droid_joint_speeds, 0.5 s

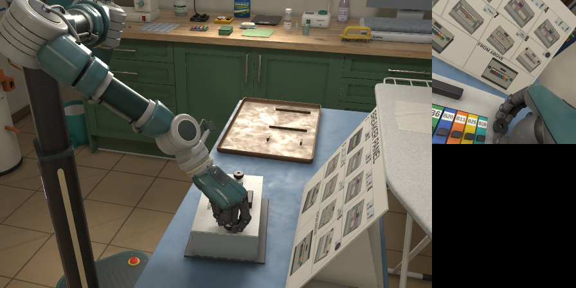R joints 68 130 -112 112 -141 26 -104, 164 -621 96, 1 1 -100, 59 -81 0, 18, tips 14 31 124, 24 64 126, 7 65 126, -10 40 65, -21 39 59. Torso joints 794. Base. Camera -200 -1265 695, 40 78 -48, 88 -47 -1

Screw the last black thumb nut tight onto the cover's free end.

[0.44, -0.45, 0.00, -0.08, 0.38, 1.75, 1.57, 0.98, 0.003, 0.023, -0.012, -0.002, -0.014, -0.006, 0.000, -0.013, -0.007, 0.001, -0.001, -0.005, 0.001, 0.000, -0.006, -0.001, 0.000, 0.000, 0.000]
